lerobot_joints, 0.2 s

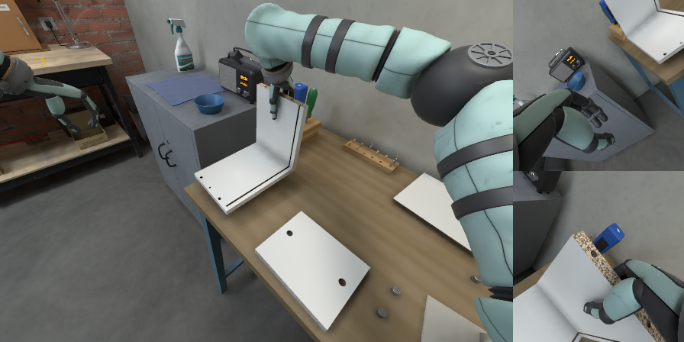R joints 118 49 -90 69 124 -121 140, 636 -203 196, -6 9 -99, 53 -84 -10, 11, tips 13 27 104, 18 51 105, 3 50 105. L joints 91 56 -47 56 126 -94 -1, 669 256 187, 0 0 -100, -66 75 0, 18, tips 13 -24 105, 20 -55 105, 6 -55 105. Torso joints 196. Base. Head -14 32. Camera 181 -21 441, 71 -21 -68, -24 -97 5
{"right_j1.pos": 117.8, "right_j2.pos": 48.8, "right_j3.pos": -90.4, "right_j4.pos": 69.2, "right_j5.pos": 124.2, "right_j6.pos": -120.7, "right_j7.pos": 140.4, "right_grip.pos": 13, "right_thumb_x.pos": 12.9, "right_thumb_y.pos": 27.0, "right_thumb_z.pos": 103.9, "right_index_x.pos": 17.7, "right_index_y.pos": 50.5, "right_index_z.pos": 105.2, "right_middle_x.pos": 2.7, "right_middle_y.pos": 49.8, "right_middle_z.pos": 104.5, "left_j1.pos": 91.1, "left_j2.pos": 56.3, "left_j3.pos": -47.3, "left_j4.pos": 56.3, "left_j5.pos": 125.5, "left_j6.pos": -94.1, "left_j7.pos": -1.0, "left_grip.pos": 22, "left_thumb_x.pos": 12.6, "left_thumb_y.pos": -24.1, "left_thumb_z.pos": 104.6, "left_index_x.pos": 19.7, "left_index_y.pos": -54.6, "left_index_z.pos": 105.4, "left_middle_x.pos": 5.5, "left_middle_y.pos": -54.5, "left_middle_z.pos": 105.0, "t1.pos": 195.9, "forward.pos": 0.0, "left.pos": 0.0, "turn_left.pos": 0.0, "pan.pos": -14.0, "tilt.pos": 32.3}

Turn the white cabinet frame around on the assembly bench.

{"right_j1.pos": 118.0, "right_j2.pos": 48.3, "right_j3.pos": -91.1, "right_j4.pos": 67.9, "right_j5.pos": 125.8, "right_j6.pos": -121.4, "right_j7.pos": 142.0, "right_grip.pos": 0, "right_thumb_x.pos": 14.5, "right_thumb_y.pos": 49.8, "right_thumb_z.pos": 93.9, "right_index_x.pos": 16.7, "right_index_y.pos": 32.6, "right_index_z.pos": 97.2, "right_middle_x.pos": 3.6, "right_middle_y.pos": 41.7, "right_middle_z.pos": 100.6, "left_j1.pos": 91.0, "left_j2.pos": 56.4, "left_j3.pos": -47.2, "left_j4.pos": 56.7, "left_j5.pos": 125.5, "left_j6.pos": -94.0, "left_j7.pos": -0.9, "left_grip.pos": 22, "left_thumb_x.pos": 12.9, "left_thumb_y.pos": -24.3, "left_thumb_z.pos": 104.1, "left_index_x.pos": 19.8, "left_index_y.pos": -53.8, "left_index_z.pos": 104.9, "left_middle_x.pos": 5.5, "left_middle_y.pos": -54.7, "left_middle_z.pos": 105.1, "t1.pos": 196.1, "forward.pos": 0.2, "left.pos": 0.1, "turn_left.pos": 0.0, "pan.pos": -14.0, "tilt.pos": 32.3}
